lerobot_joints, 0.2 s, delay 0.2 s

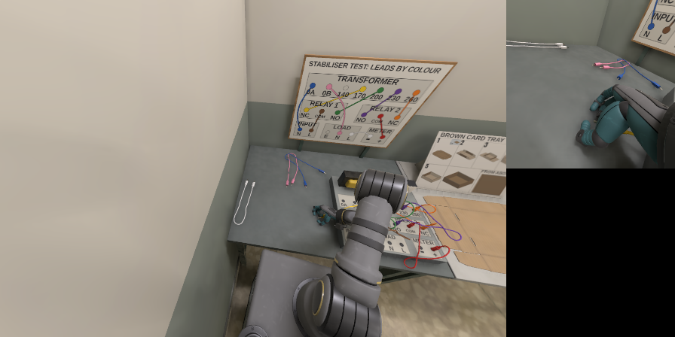R joints 9 57 -20 110 -92 -62 62, 409 -21 -2, -24 42 -87, 86 51 0, 12, tips 15 22 90, 15 57 91, 5 37 62. Torso joints 597. Base. Camera 14 179 765, 62 17 -77, 26 -97 0
{"j1.pos": 8.8, "j2.pos": 56.8, "j3.pos": -19.7, "j4.pos": 109.8, "j5.pos": -92.5, "j6.pos": -61.9, "j7.pos": 61.8, "grip.pos": 15, "thumb_x.pos": 14.6, "thumb_y.pos": 21.8, "thumb_z.pos": 90.0, "index_x.pos": 14.5, "index_y.pos": 56.9, "index_z.pos": 91.2, "middle_x.pos": 5.3, "middle_y.pos": 36.8, "middle_z.pos": 62.1, "t1.pos": 597.2, "forward.pos": 0.0, "left.pos": 0.0, "turn_left.pos": 0.0}

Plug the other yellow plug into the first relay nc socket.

{"j1.pos": 8.0, "j2.pos": 51.9, "j3.pos": -21.5, "j4.pos": 111.8, "j5.pos": -95.4, "j6.pos": -62.9, "j7.pos": 64.8, "grip.pos": 16, "thumb_x.pos": 14.0, "thumb_y.pos": 21.7, "thumb_z.pos": 90.5, "index_x.pos": 14.1, "index_y.pos": 57.0, "index_z.pos": 91.9, "middle_x.pos": 5.3, "middle_y.pos": 36.9, "middle_z.pos": 61.6, "t1.pos": 597.2, "forward.pos": 0.0, "left.pos": 0.0, "turn_left.pos": 0.0}
